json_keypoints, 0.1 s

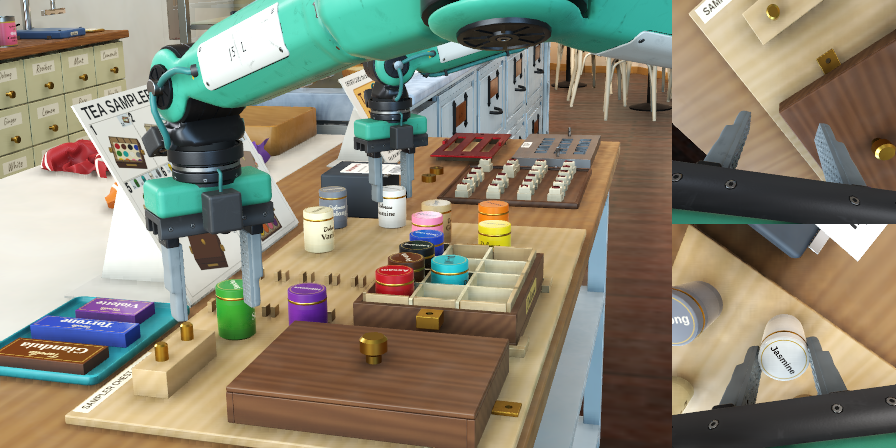R 662 -370 67, 0 0 -100, -71 -71 0, 43. L 641 349 130, 0 -1 -100, -70 -71 1, 63. Base. Camera 231 1196 451, 31 -92 -26, -95 -31 -3
{"right": {"points": [662.4, -370.0, 186.6, 684.5, -347.4, 66.6, 639.9, -392.1, 66.6]}, "left": {"points": [640.9, 349.6, 249.7, 611.8, 319.1, 129.9, 670.0, 378.0, 129.4]}, "base": [0.0, 0.0, 0.000]}

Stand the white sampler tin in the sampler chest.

{"right": {"points": [662.6, -369.9, 216.4, 681.3, -350.8, 96.4, 643.6, -388.5, 96.4]}, "left": {"points": [640.9, 349.5, 249.7, 611.8, 319.0, 130.0, 670.0, 377.9, 129.5]}, "base": [-0.2, 0.0, 0.000]}
